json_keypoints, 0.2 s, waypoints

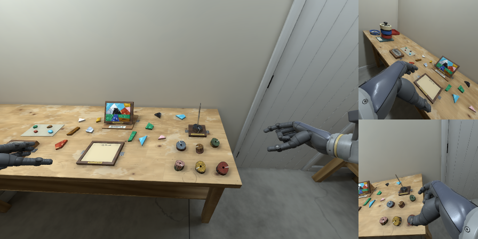R 422 -301 1085, 26 72 -64, 94 -34 0, 47, tips 15 4 125, 15 90 126, 6 43 74, -10 41 66, -21 39 59. L 361 422 1086, 66 -38 -64, -50 -87 0, 96, tips 15 12 123, 21 -106 124, 4 -106 125, -13 -107 122, -28 -104 102. Base. Head 0 38. Camera 117 1 1409, 78 0 -62, 0 -100 0
{"right": {"points": [390.9, -387.3, 1162.3, 390.3, -289.4, 1085.2, 453.6, -311.9, 1085.3], "thumb": [15.3, 4.2, 124.9], "index": [15.4, 89.6, 125.8], "middle": [5.8, 43.3, 74.3], "ring": [-9.9, 40.7, 66.1], "little": [-21.0, 38.7, 59.2]}, "left": {"points": [281.1, 467.8, 1163.1, 331.9, 371.6, 1086.1, 389.5, 472.2, 1085.7], "thumb": [15.0, 12.0, 123.1], "index": [21.1, -105.6, 124.2], "middle": [4.0, -106.2, 125.3], "ring": [-12.6, -106.9, 121.5], "little": [-28.2, -104.4, 102.2]}, "base": [0.0, 0.0, 0.000], "head": [0.001, 0.672]}

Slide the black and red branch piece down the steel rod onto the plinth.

{"right": {"points": [391.6, -387.8, 1161.8, 391.0, -289.9, 1084.8, 454.1, -312.4, 1084.9], "thumb": [15.3, 5.0, 124.4], "index": [15.5, 89.8, 125.8], "middle": [5.8, 43.4, 74.3], "ring": [-10.1, 40.6, 66.0], "little": [-20.7, 38.7, 59.2]}, "left": {"points": [281.6, 467.2, 1163.2, 332.4, 371.1, 1086.1, 390.0, 471.8, 1085.8]}, "base": [29.6, 51.8, -0.066]}
